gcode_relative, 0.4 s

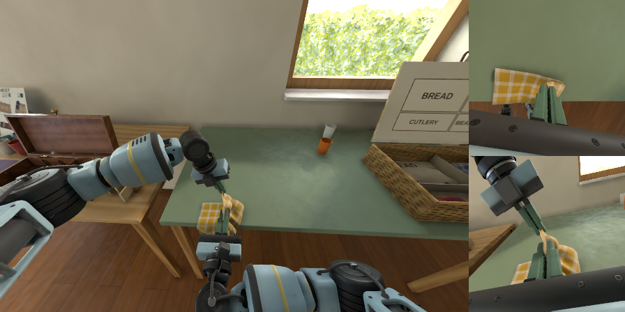R 454 50 91, 100 -1 -1, -1 -100 4, 3. L 548 66 98, 6 -32 -95, -1 -95 32, 2. Base. Head 3 39. Camera 192 4 540, 78 4 -63, 5 -100 0

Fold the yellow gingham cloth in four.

T1 G91 G1 X0.4 Y8.4 Z-3.5 A-13.7 B-0.2 C0.4 S0.1
T2 G91 G1 X-0.8 Y17.9 Z-6.5 A-2.9 B0.9 C-0.2 S4.1
